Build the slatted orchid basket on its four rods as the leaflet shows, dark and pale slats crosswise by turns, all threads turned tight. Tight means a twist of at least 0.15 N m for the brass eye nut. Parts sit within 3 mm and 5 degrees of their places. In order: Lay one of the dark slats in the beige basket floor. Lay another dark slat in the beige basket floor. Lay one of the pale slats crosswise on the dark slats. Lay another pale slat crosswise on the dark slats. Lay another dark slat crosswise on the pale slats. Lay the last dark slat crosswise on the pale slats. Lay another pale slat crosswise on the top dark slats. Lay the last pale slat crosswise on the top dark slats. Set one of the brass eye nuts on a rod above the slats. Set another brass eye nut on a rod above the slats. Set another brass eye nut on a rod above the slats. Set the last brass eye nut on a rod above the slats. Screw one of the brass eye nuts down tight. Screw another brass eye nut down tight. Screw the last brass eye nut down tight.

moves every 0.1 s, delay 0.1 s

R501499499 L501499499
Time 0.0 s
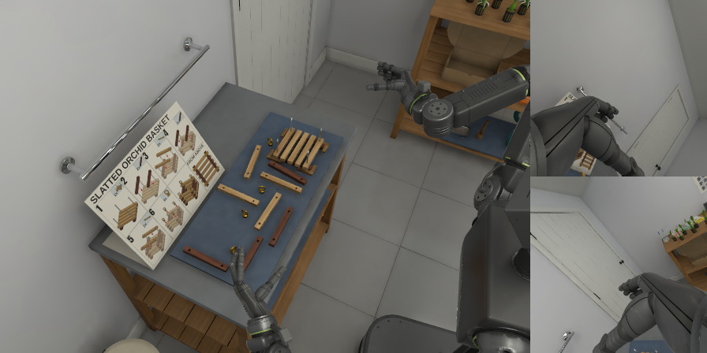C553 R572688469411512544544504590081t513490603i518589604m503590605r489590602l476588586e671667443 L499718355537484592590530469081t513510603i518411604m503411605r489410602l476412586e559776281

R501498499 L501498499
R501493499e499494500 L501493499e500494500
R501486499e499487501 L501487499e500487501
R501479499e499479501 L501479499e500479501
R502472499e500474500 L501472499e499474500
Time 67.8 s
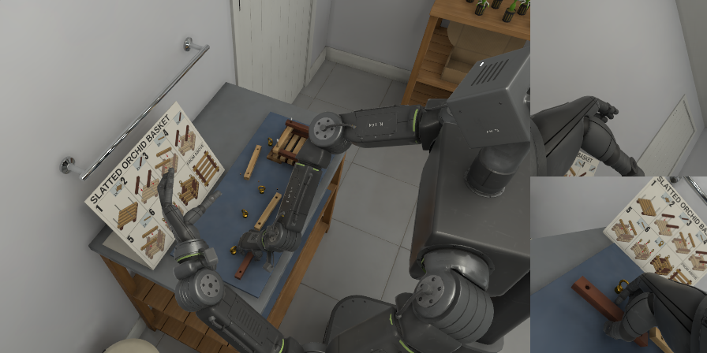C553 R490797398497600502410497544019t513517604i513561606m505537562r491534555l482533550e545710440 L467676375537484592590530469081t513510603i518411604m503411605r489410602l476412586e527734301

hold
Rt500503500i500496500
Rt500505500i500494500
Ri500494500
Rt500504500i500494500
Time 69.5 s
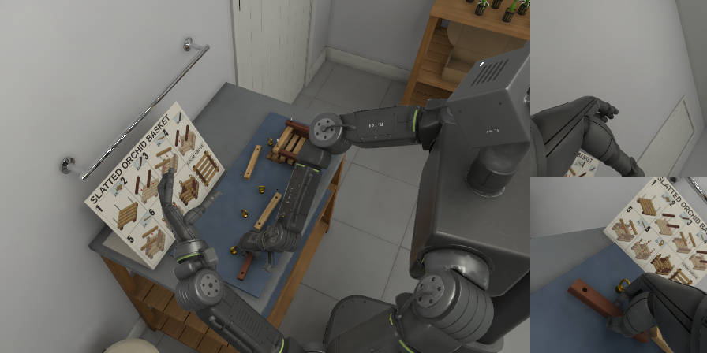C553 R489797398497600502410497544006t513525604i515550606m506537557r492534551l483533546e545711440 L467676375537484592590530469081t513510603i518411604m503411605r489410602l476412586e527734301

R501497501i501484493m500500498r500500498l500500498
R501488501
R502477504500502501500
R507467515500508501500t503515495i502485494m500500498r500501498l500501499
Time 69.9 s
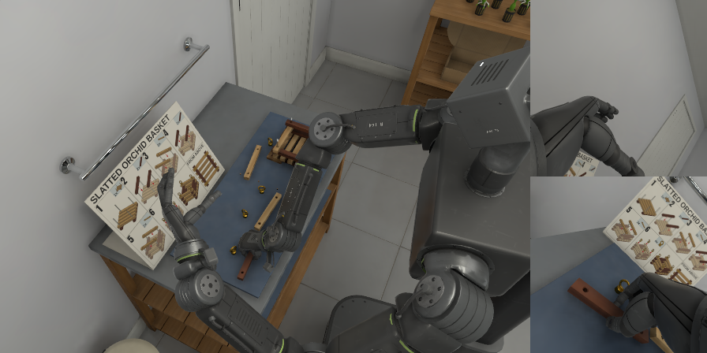C553 R489796398497600502410497544006t512525604i514550606m506537555r492534550l482533544e545710440 L467676375537484592590530469081t513510603i518411604m503411605r489410602l476412586e527734301

R513463531500515500500
R520467548499524500500e504471532
R525476562500530499500e502461530
R528482570500534499500e502457527
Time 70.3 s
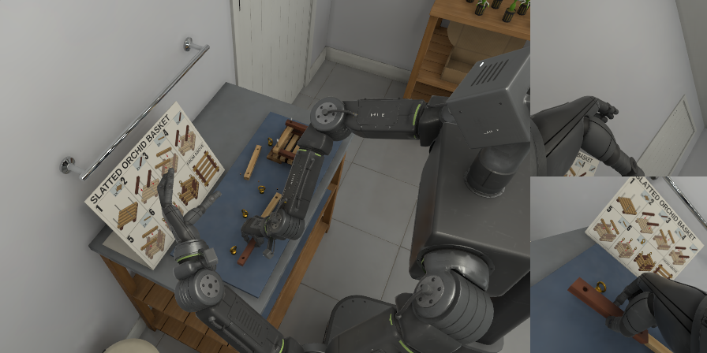C553 R493785406497600502418496557006t513525604i515550606m506537553r492535548l482534543e546704449 L467676375537484592590530469081t513510603i518411604m503411605r489410602l476412586e527734301

R529485573500536499500e506461527
R529485574501537499500e510464527
R529485574501537499500e514471527
R529485574501537499500e521478531
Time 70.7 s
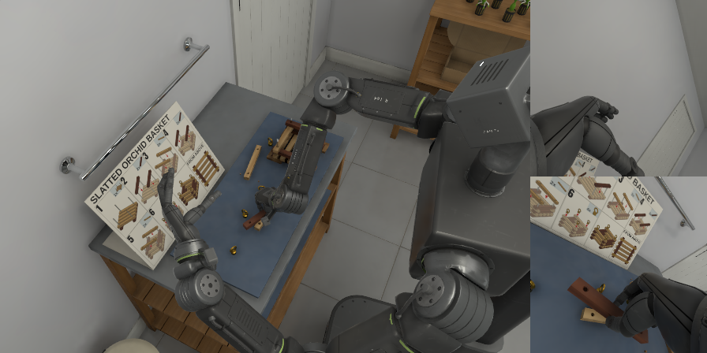C553 R503779432498600502450497587006t513525604i515550606m506537553r492535548l482534543e549688461 L467676375537484592590530469081t513510603i518411604m503411605r489410602l476412586e527734301

R530485574501537499500t503516495m500501499r500501499l500501500e525483532
R530486574500537499500e526484530
R530485573500537499500e527483528
R529485573500537500500e528484526
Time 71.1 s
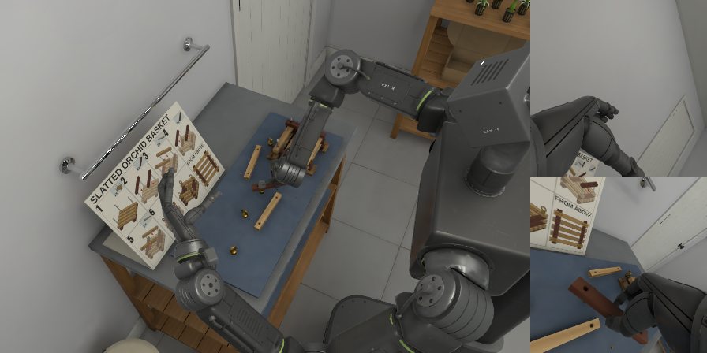C553 R511775453499600503484497599007t514525604i515550606m506538552r492535547l482535543e556683469 L467676375537484592590530469081t513510603i518411604m503411605r489410602l476412586e527734301

R529486572501537500500e527486523
R528487568501534499500e525489520
R525489560501530499500e521492514
R518496543501522499500e513498509
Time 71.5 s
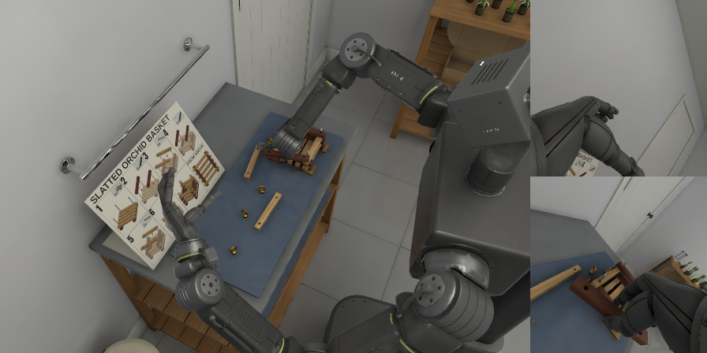C553 R520771477500600503525497597007t514525604i515550606m506538552r492536547l482535543e565678478 L467676375537484592590530469081t513510603i518411604m503411605r489410602l476412586e527734301

R511503526501513500500e505504503
R505506512501506500500e498506499
hold
R501502501500501500500
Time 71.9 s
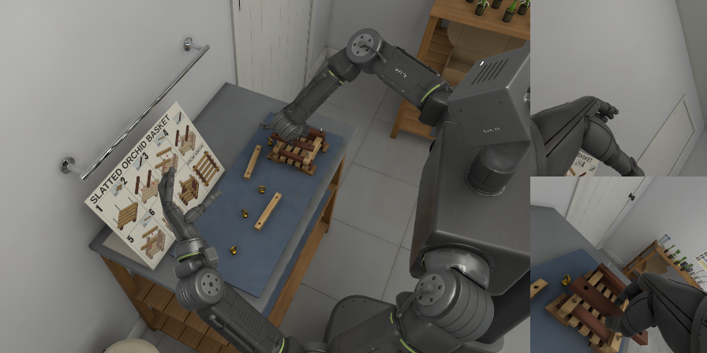C553 R525771488501600503544497590007t514525604i515550606m506538552r492536547l482535543e569678480 L467676375537484592590530469081t513510603i518411604m503411605r489410602l476412586e527734301

Rt504516495r500501500
hold
R501499499
hold
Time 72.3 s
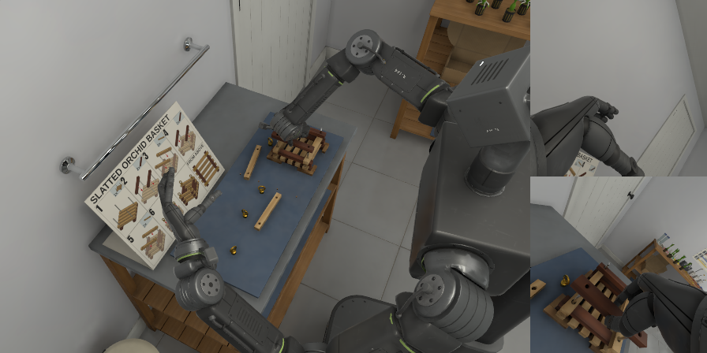C553 R525771489501600503545497589007t516524604i515550606m506538552r492536547l482535543e568678480 L467676375537484592590530469081t513510603i518411604m503411605r489410602l476412586e527734301

hold
hold
hold
R501499498t500516495
hold
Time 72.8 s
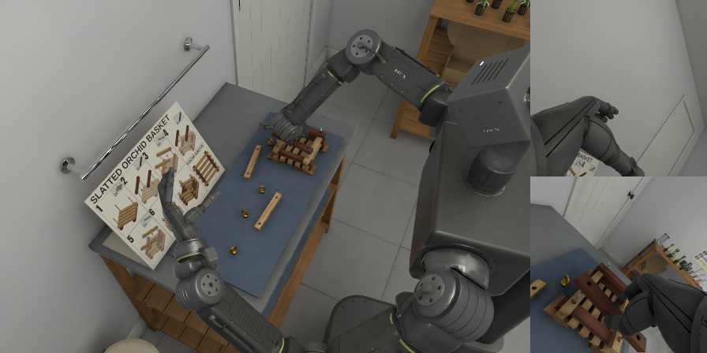C553 R525771489501600503545497589007t517524604i515550606m506538552r492536547l482535543e568678480 L467676375537484592590530469081t513510603i518411604m503411605r489410602l476412586e527734301

hold
hold
hold
R501499500499497499500
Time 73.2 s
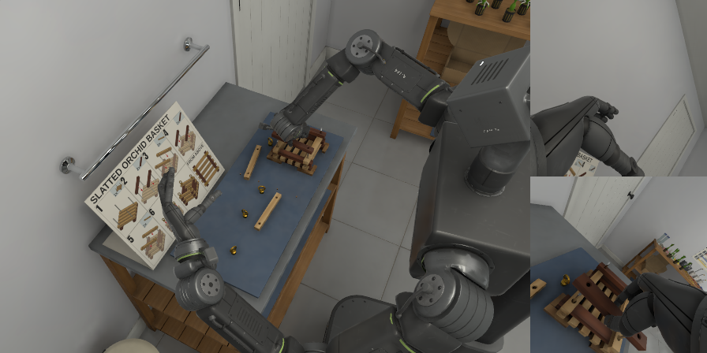C553 R525771488501600503545497589007t516524604i515550606m506538552r492536547l482535543e568678480 L467676375537484592590530469081t513510603i518411604m503411605r489410602l476412586e527734301

R501499500498495498500
R502498500497494497500
R502499500498494497500
R502499499498495498500
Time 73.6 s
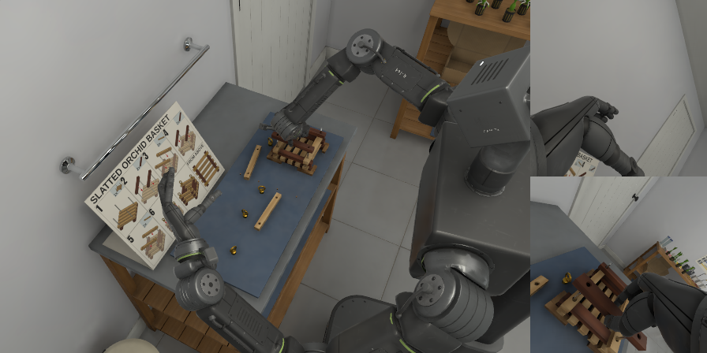C553 R525771489504600500540498592007t516524604i515550606m506538552r492536547l482535543e569678480 L467676375537484592590530469081t513510603i518411604m503411605r489410602l476412586e527734301

R501499499
hold
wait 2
R501500500500501500500
hold
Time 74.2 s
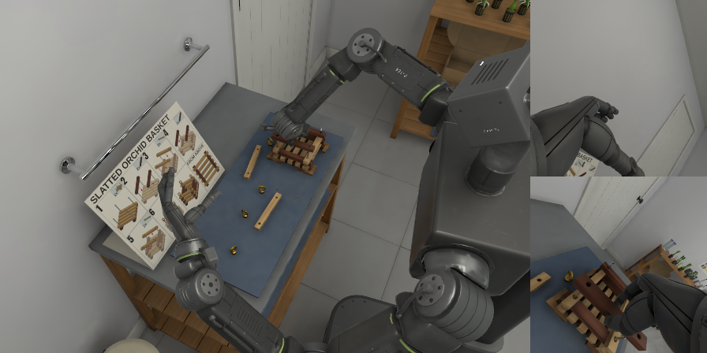C553 R525771488505600499537499593007t516524604i515550606m506538552r492536547l482535543e569678481 L467676375537484592590530469081t513510603i518411604m503411605r489410602l476412586e527734301

R501501500
R501501500
R501503500
R501504500
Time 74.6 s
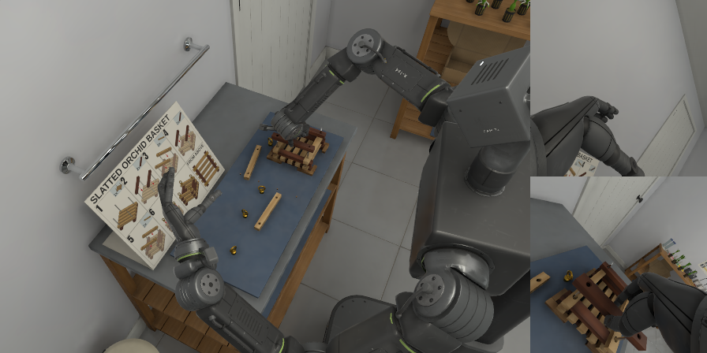C553 R525772489505600499537499593007t516524604i515550606m506538552r492536547l482535543e569678481 L467676375537484592590530469081t513510603i518411604m503411605r489410602l476412586e527734301

R501506499
R501507499
R501506499t500516495
hold
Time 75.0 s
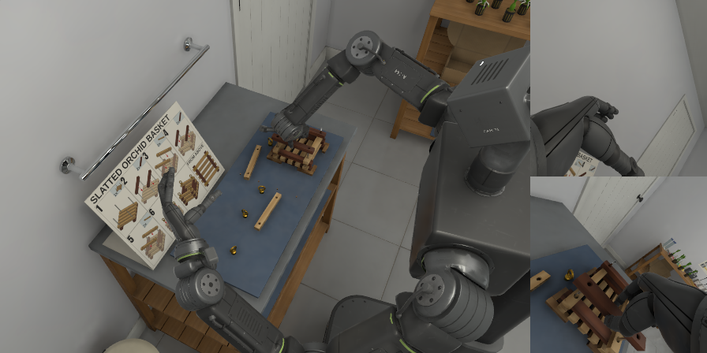C553 R525774489505600499537499593007t516524604i515550606m506538552r492536547l482535543e569680480 L467676375537484592590530469081t513510603i518411604m503411605r489410602l476412586e527734301

hold
hold
R501508499499501499500
R500516499498501498500
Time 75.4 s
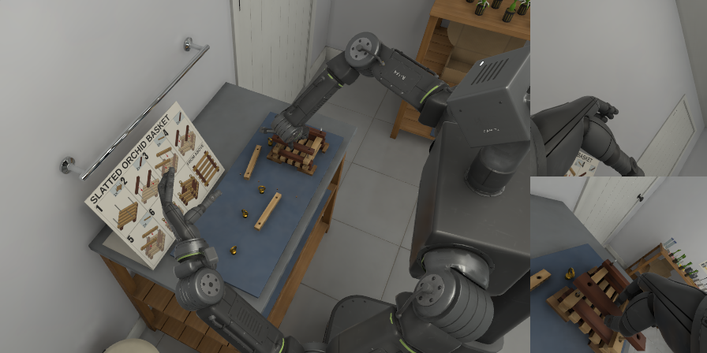C553 R525775489505600499537499593007t516524604i515550606m506538552r492536547l482535543e568680480 L467676375537484592590530469081t513510603i518411604m503411605r489410602l476412586e527734301

R500522499497501497500
R500520500497500497500
R501514500
hold
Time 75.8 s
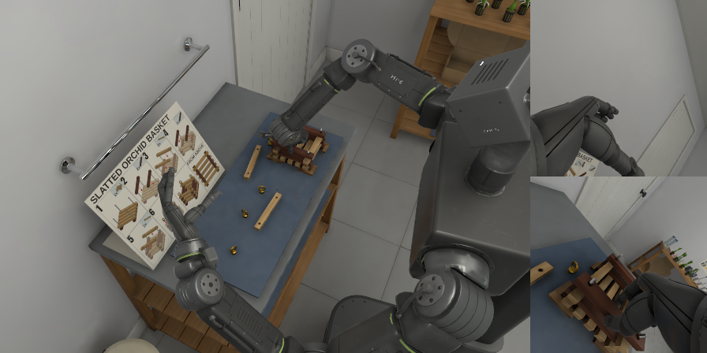C553 R525781489508600496539500592007t516525604i515550606m506538552r492536547l482535543e566685478 L467676375537484592590530469081t513510603i518411604m503411605r489410602l476412586e527734301

hold
hold
hold
Rt499512497i500488496
R501502499t500504499i500496499
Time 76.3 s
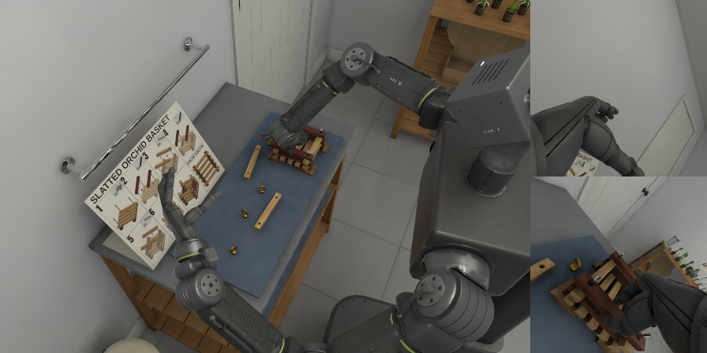C553 R525782489509600496538501592007t515525604i515550606m506538552r492536547l482535543e566686478 L467676375537484592590530469081t513510603i518411604m503411605r489410602l476412586e527734301

Rt500499500i500501500
R502500499i501501500
R502489500t501498500i501501500
R501476500t500497500i500502500e503485504
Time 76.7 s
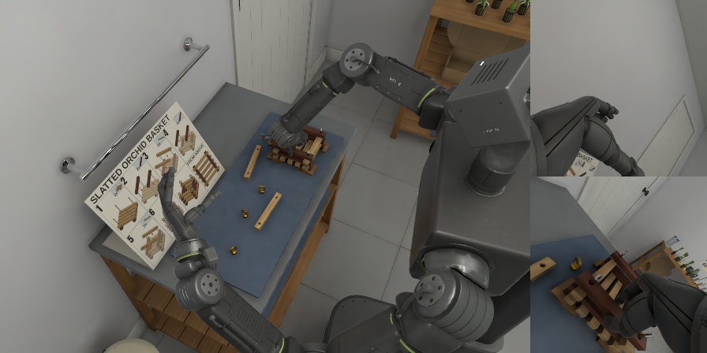C553 R525782489509600495538501592010t516523605i515552606m506538552r492536547l482535543e566686478 L467676375537484592590530469081t513510603i518411604m503411605r489410602l476412586e527734301

R499459500500498499500t500494500i500507500m500500502r500499501l500500501e506472506
R497448499500495498500t498490500i499512499m500499505r500500503l500499503
R490455499499485496500t498492500r500498505
R483471498499475493500t498496500i499507500m500500505r500499503l501498503
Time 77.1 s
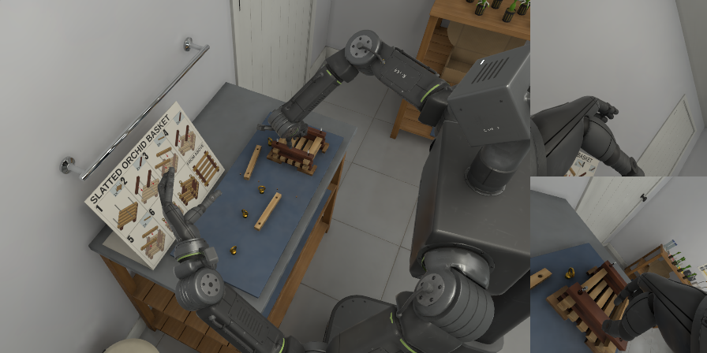C553 R524770489510599496535500594020t515516605i514560606m506537555r492536549l482534545e568679480 L467676375537484592590530469081t513510603i518411604m503411605r489410602l476412586e527733301

R477492498499468491500i499502500m500500505r500498503l501499503
R474505498500465490500m500500505r500499503
R474512498501464490500t499501500e480507486
R474514498502464491500l500500502
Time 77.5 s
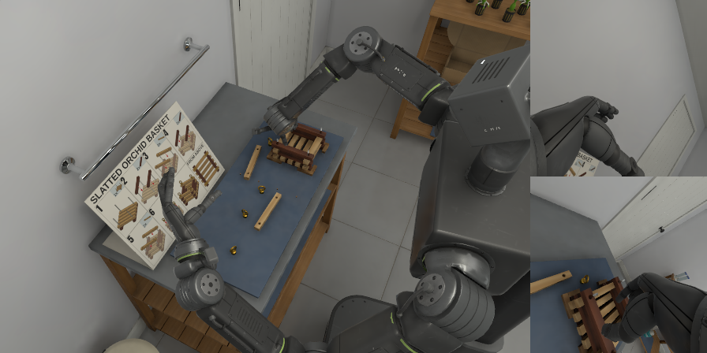C553 R517767489521598500500500600024t513514605i513564605m506537561r492534553l482533548e566675479 L467676375537484592590530469081t513510603i518411604m503411605r489410602l476412586e527733301

R474515497503464492500r500500502e488514490 Le499501501
R474515496504463492500e495521495
R475516496505463493500e498524497
R476516497505463493500e501528499
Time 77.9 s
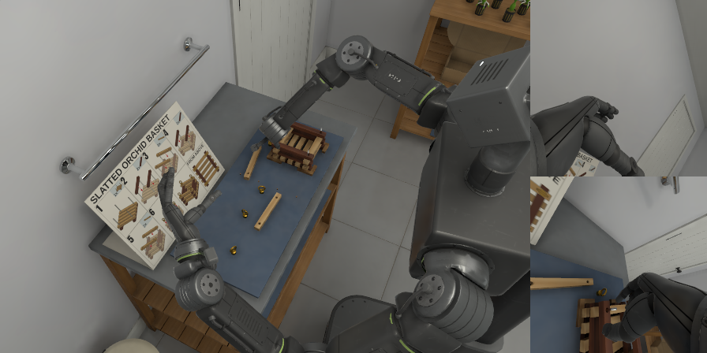C553 R507772488529594516455499589024t513514605i513564605m506537562r492534556l482533550e562681475 L467676375537484592590530469081t513510603i518411604m503411605r489410602l476412586e527734301

R476516497506464494500e505528500
R476516497507464494500e504530499
R476516497508464495500e504527498
R477517497508464496500e503522497
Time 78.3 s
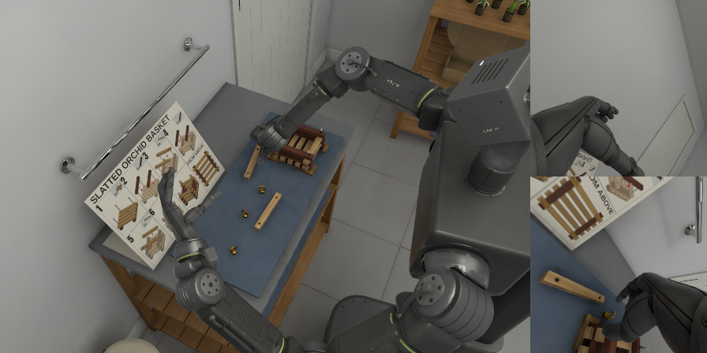C553 R500777488527591532426498567024t513514605i513564605m506537562r492534556l482533550e563688475 L467676375537484592590530469081t513510603i518411604m503411605r489410602l476412586e527734301

R479522497508466497500e500522494
R482527497507469499500e500526493
R488529498505479500500
R495526499503488500500
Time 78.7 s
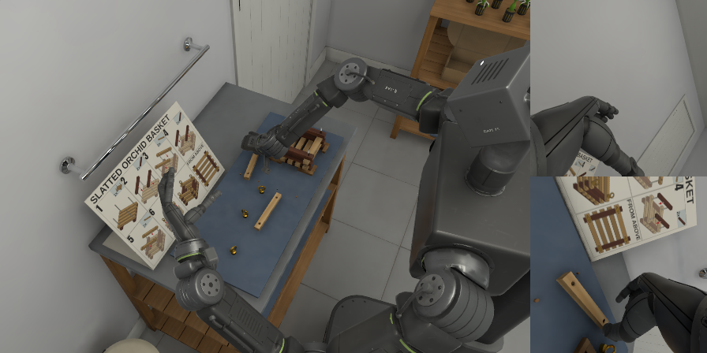C553 R492784488516586548406498535024t513514605i513564605m506537562r492534556l482533550e563695474 L467676375537484592590530469081t513510603i518411604m503411605r489410602l476412586e527734301

R499518499
R500510499
hold
hold
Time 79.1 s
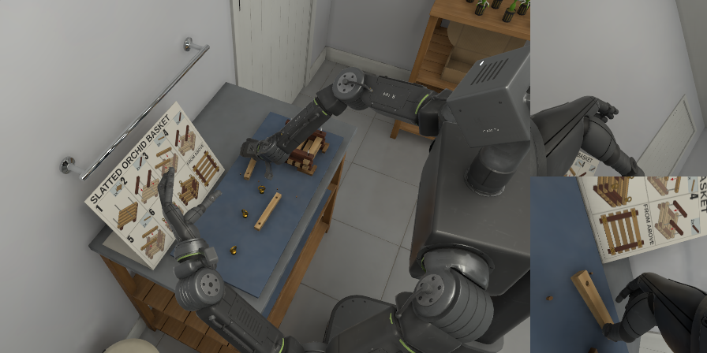C553 R491790488513586550404497528024t513514605i513564605m506537562r492534556l482533550e562701471 L467676375537484592590530469081t513510603i518411604m503411605r489410602l476412586e527734301

hold
R501509500500500501500t500503500i500497500
R500517500t500505500i500495500
R500521500t500505500
R500518500500499501500t500505500i500495500
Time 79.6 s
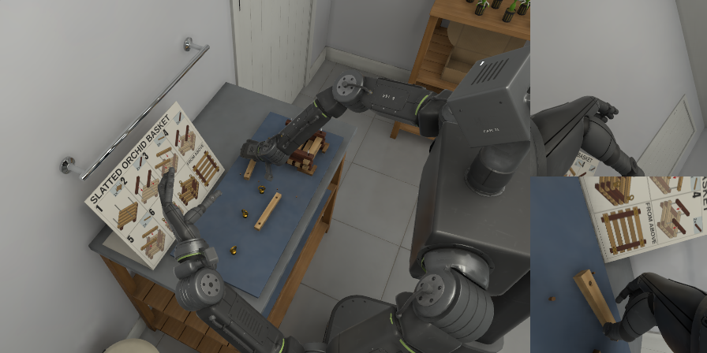C553 R491793488512586550404497528020t513516605i513562605m506537562r492534556l482533550e562703470 L467676375537484592590530469081t513510603i518411604m503411605r489410602l476412586e527734301

R501511499t500504500i500495500
R502505499t500504500i500495500
Rt500505500i500495500
Ri500495500
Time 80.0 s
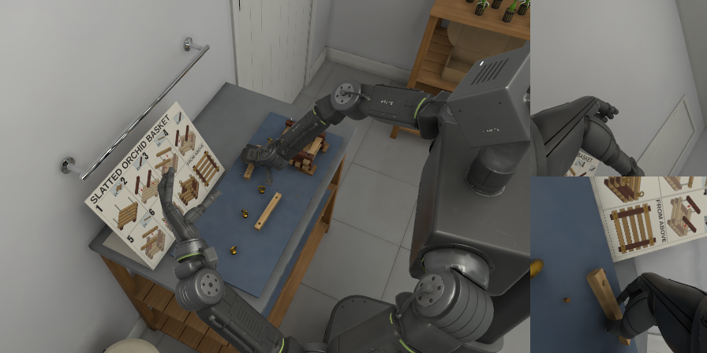C553 R490797488511586550404496528013t512521605i513556605m506537562r492534556l482533550e562707468 L467676375537484592590530469081t513510603i518411604m503411605r489410602l476412586e527734301

Rt501505500i500495500
Rt501506500i500494500
Rt501507500i500499500
R501499501t502507498i501494498r500500499
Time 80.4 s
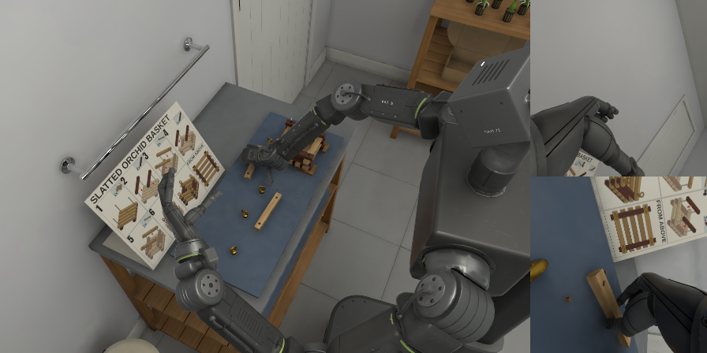C553 R491797488511586550404496528009t511523605i513551606m506537562r492534556l482533550e562707468 L467676375537484592590530469081t513510603i518411604m503411605r489410602l476412586e527734301

R501490501t502513496i502489496m500500498r500500498l500500498
R502477502500501500500t503517494i503484494m500500497r500500497
R509460506500502500500t502511496i502489496l501500498e511471522
R519449513500504500500t501509497i501490496m500500497r500500498l501500498e520462530
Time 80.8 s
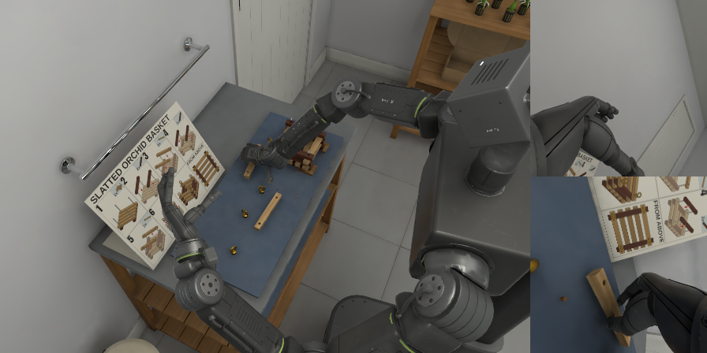C553 R491795488511586550404496528006t512525605i513551606m506537561r492534554l482533549e562705469 L467676375537484592590530469081t513510603i518411604m503411605r489410602l476412586e527734301

R532445521500506500500t501510497i501489496m500500497r500500498e530459535
R542446528500508500500t501513497i501488496r500500498l500500498
R548448533500509500500t501515496i502487496m500500497r500500498l500500498
R550452534500509499500t502516495i503485495r500500498
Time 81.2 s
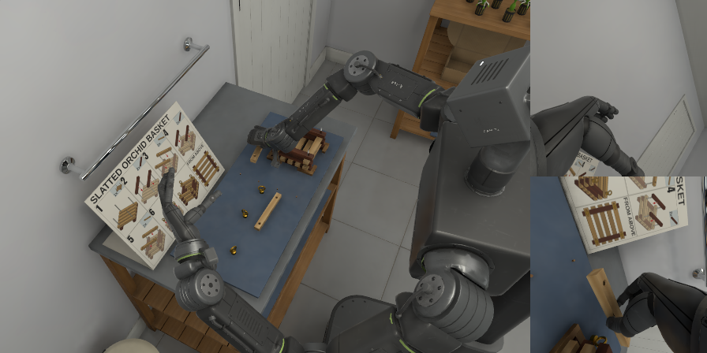C553 R499778494513586550406495533007t512524604i513550605m506537557r492533552l483533547e571692480 L467676375537484592590530469081t513510603i518411604m503411605r489410602l476412586e527734301

R547469532500509499500i503485494m500500498r500500498l500500498
R541490527500508499500m500500498r500500498l500501498
R528508518m500500498
R515517509t502513496i501488495r499501499e502504500
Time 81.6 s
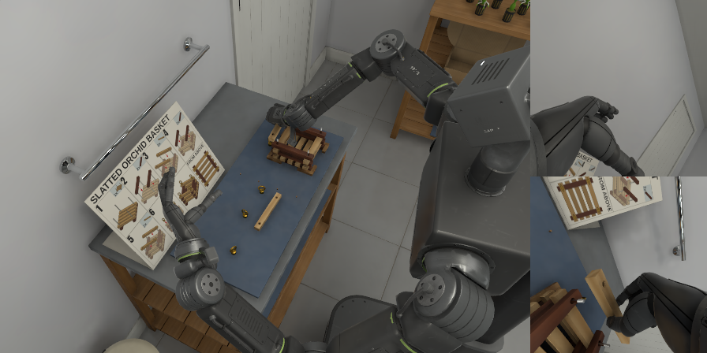C553 R514767504518586548409496542006t512525604i514550605m506537555r492533549l482533544e588685489 L467676375537484592590530469081t513510603i518411604m503411605r489410602l476412586e527734301

R506515503t502508498i500492498m500501499l500501499
Rt502507498i500493498l500501500
Rm500500501r500502500
R501500499t501507498
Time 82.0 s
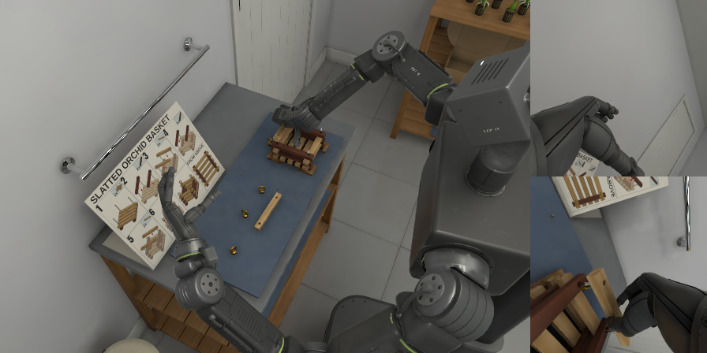C553 R518772507520586548410496544007t512525605i513551606m506538553r491534548l482535543e588686489 L467676376537484592590530469081t513510603i518411604m503411605r489410602l476412586e527734301

Rl500500501
hold
hold
R500499499500499500500
R500499499500498499500
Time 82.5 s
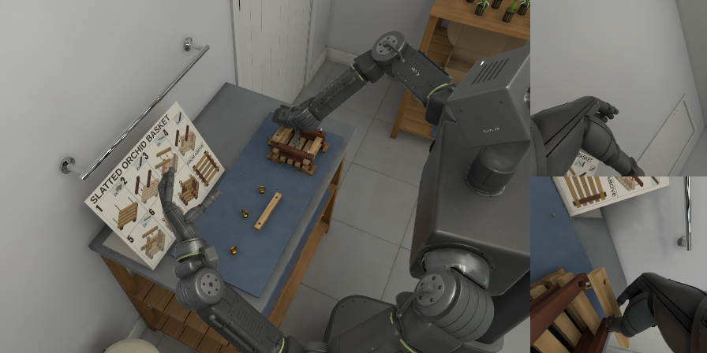C553 R518772507520586548410496544007t513525604i513551606m506537554r492536548l482535544e588687489 L467676375537484592590530469081t513510603i518411604m503411605r489410602l476412586e527734301

R500499499500497499500
R500499499501497499500
R501500499e503505500
R501501499e503507500
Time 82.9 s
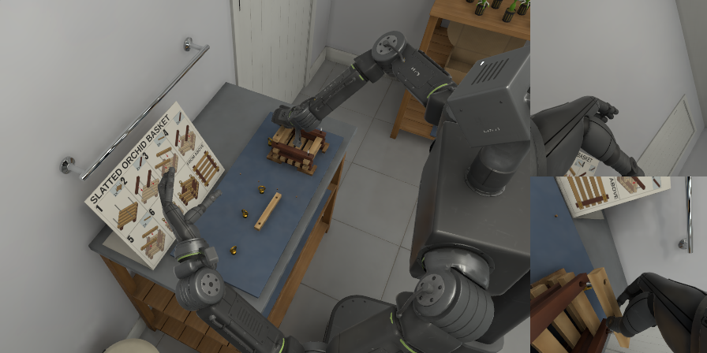C553 R517772507519585549409497541007t513525604i513551606m506537554r492536548l482535544e588686489 L467676375537484592590530469081t513510603i518411604m503411605r489410602l476412586e527734301

R501503499500499500500
R501504499
R501506499
R501507499
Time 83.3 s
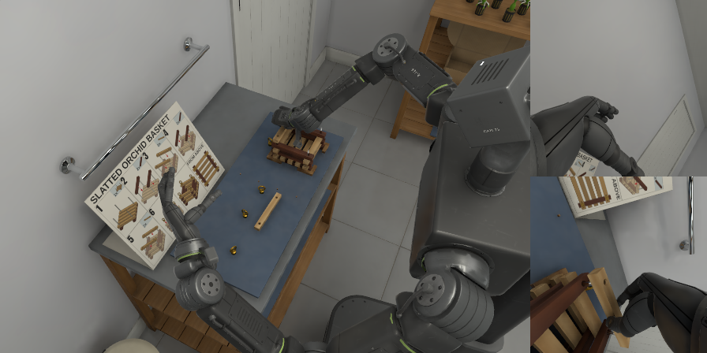C553 R518774507519585549409497540007t513525604i513551606m506537554r492536548l482535544e589689489 L467676375537484592590530469081t513510603i518411604m503411605r489410602l476412586e527734301

hold
R500503499t499507498
hold
R501500499
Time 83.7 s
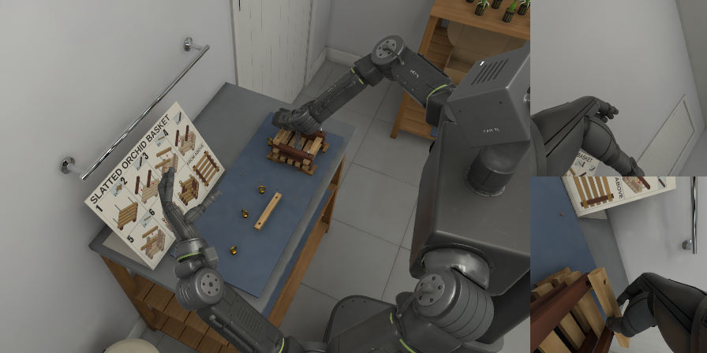C553 R517775507519585549409497540007t512524604i513551606m506537554r492536548l482535544e588689488 L467676375537484592590530469081t513510603i518411604m503411605r489410602l476412586e527734301

hold
hold
R501505499501500501500
R501511499501500502500
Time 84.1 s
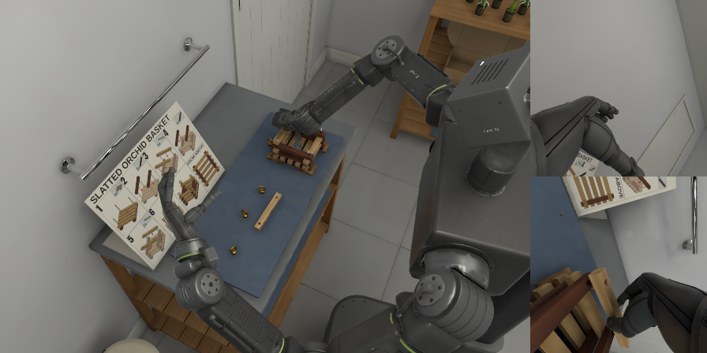C553 R518775507519585549409497540007t511525604i513551606m506537554r492536548l482535544e588690488 L467676375537484592590530469081t513510603i518411604m503411605r489410602l476412586e527734301

R500511499
R500506499501500501500
hold
hold
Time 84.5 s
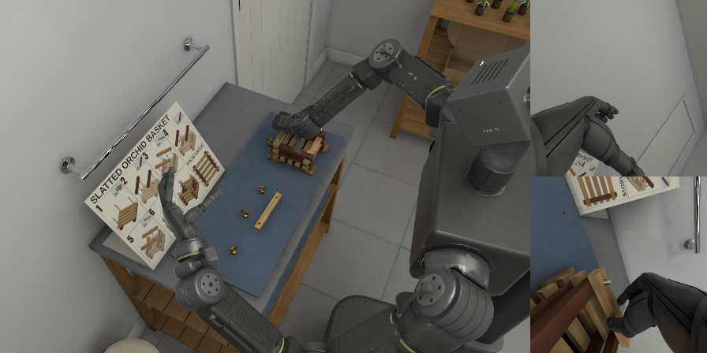C553 R517779507517585550409495540007t511524604i513551606m506537554r492536548l482535544e587692488 L467676375537484592590530469081t513510603i518411604m503411605r489410602l476412586e527734301

R501499499
hold
Rt501504500i501496499
R501500499t501500500i500499500
Rt500499500i500501500
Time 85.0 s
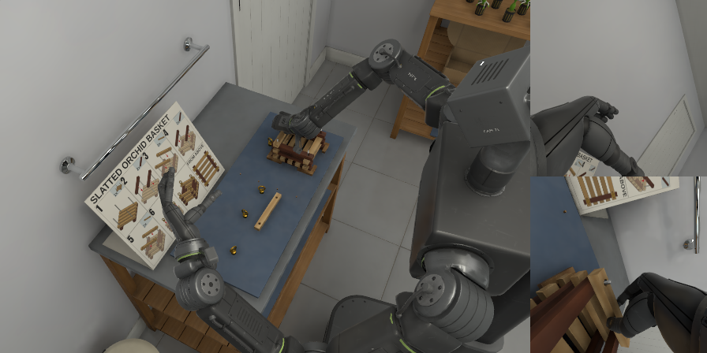C553 R517779507517585550409495540008t512524605i513551606m506537554r492536548l482535544e587692488 L467676375537484592590530469081t513510603i518411604m503411605r489410602l476412586e527734301

Rt500499500i500502500
R501495499t500498500i500502500
R501486499t500497500i500503500
R501473500t500492500i499510500m500499502r500500501l500499502
R501463500t500491500i499511500m500499504
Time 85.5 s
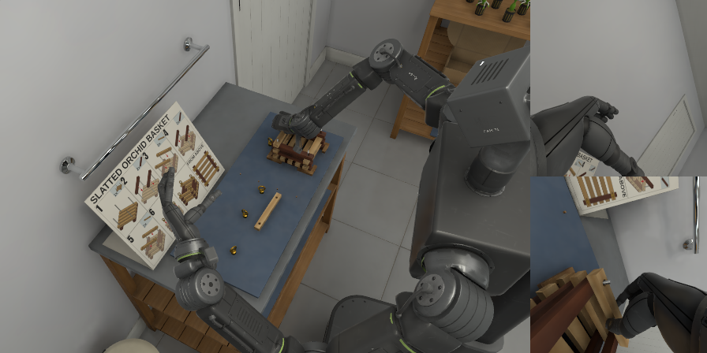C553 R517778507517585550409495540011t512522605i513554606m506537554r492536548l482535544e588691488 L467676375537484592590530469081t513510603i518411604m503411605r489410602l476412586e527734301

R500460499t501494500m500499506r500498504
R501466499m499500505r500499503l500500501
R501476499m499500504l500500501
Rr500500502l500500501
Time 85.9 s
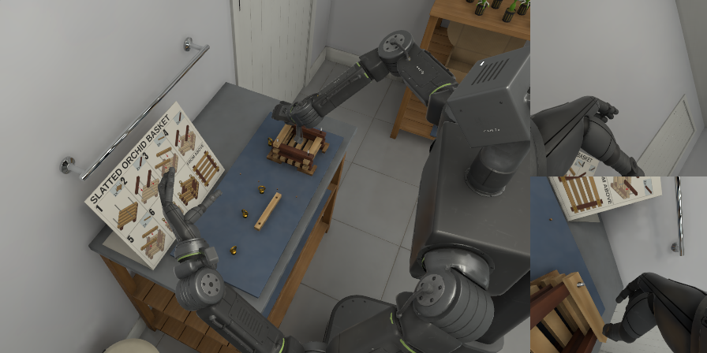C553 R517766507517585550409495540024t512514605i512564606m506536560r492534551l481534546e593686490 L467676375537484592590530469081t513510603i518411604m503411605r489410602l476412586e527734301

Rl500500501
Rr500500502l500500501
Rr500500502l500500501
Rr500499502l501499503
hold
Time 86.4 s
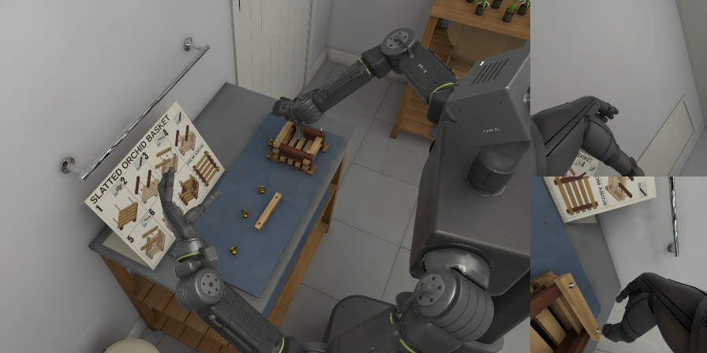C553 R517763507517585550409495540024t512514605i512565606m505536562r492534555l482533549e594685490 L467676375537484592590530469081t513510603i518411604m503411605r489410602l476412586e527734301

R499499496
R493500488499498501500
R485502475497495501500
R477504459494492502500e485510495
R469505443492489502500e481519492
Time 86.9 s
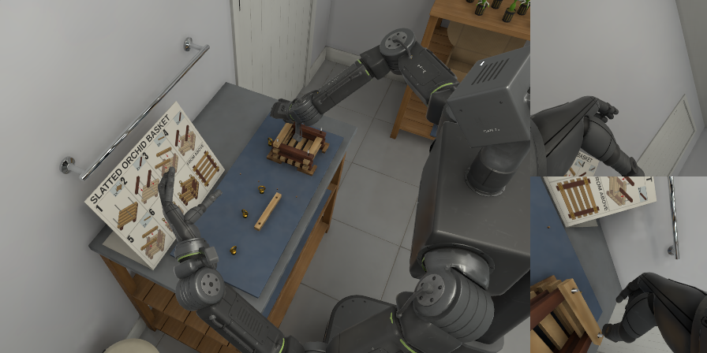C553 R515763504516586549408495539024t512514605i512565606m505536562r492533555l482533550e592686490 L467676376537484592590530469081t513510603i518411604m503411605r489410602l476412586e527734301

R465506427489487503500e479527489
R463505412486485504500e476534485
R464504401482484505500e478541482
R467500394479484507500e481548478
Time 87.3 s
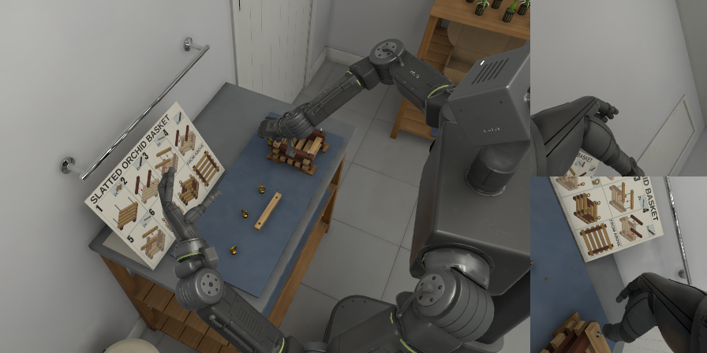C553 R504765482508591541404496526024t512514605i512565606m505536562r492533555l482533550e586693487 L467676375537484592590530469081t513510603i518411604m503411605r489410602l476412586e527734301

R472495392476486508500e486555473
R479489397474489509500e492560468
R485484407472493509500e500563464
R492480424470497509500e509564461
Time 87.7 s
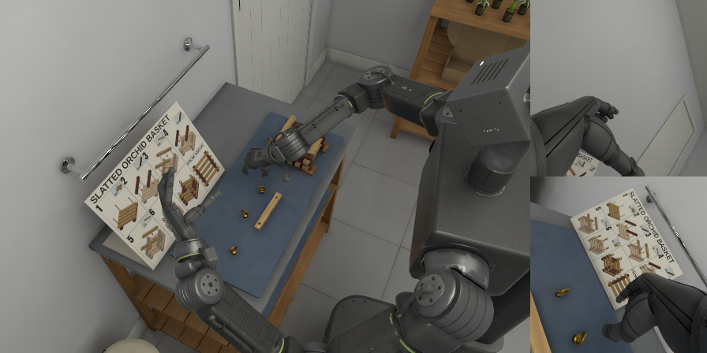C553 R492764442494599513401493510024t512514605i512565606m505536562r492533555l482533550e580715476 L467676375537484592590530469081t513510603i518411604m503411605r489410602l476412586e527734301

R497479444470501509500e517562458
R502481466471506508500e525559456
R507486488473510506500e532554454
R512493506476513505500e536548454
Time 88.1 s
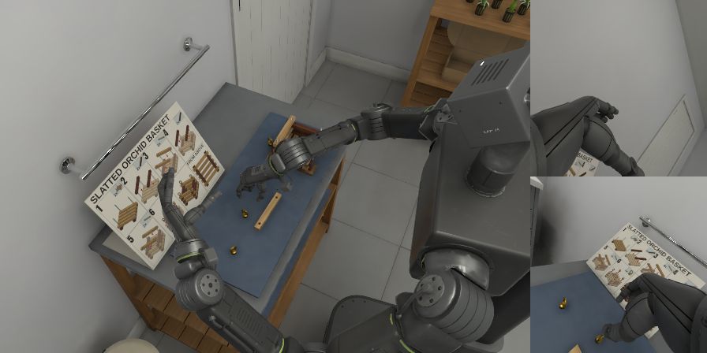C553 R490757422485597480402488515024t513514605i512565606m505536562r492533555l482533550e587734462 L467676375537484592590530469081t513510603i518411604m503411605r489410602l476412586e527734301

R518501521480515503500e539541456
R522509529483517501500e539533459
R525513533487517500500e536526463
R526515532490515499500e532519468
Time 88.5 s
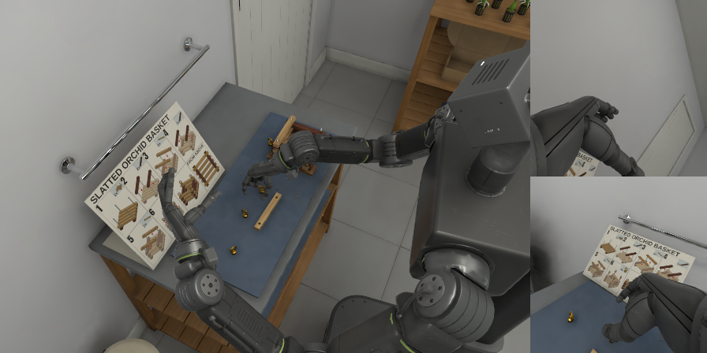C553 R495757426478590462406490531024t513514605i512565606m505536562r492533555l482533550e597744451 L467676375537484592590530469081t513510603i518411604m503411605r489410602l476412586e527734301

R524515528493513499500e526514475
R519512521495509498500e518509482
R512508513497506499500e510505489
Re504502494
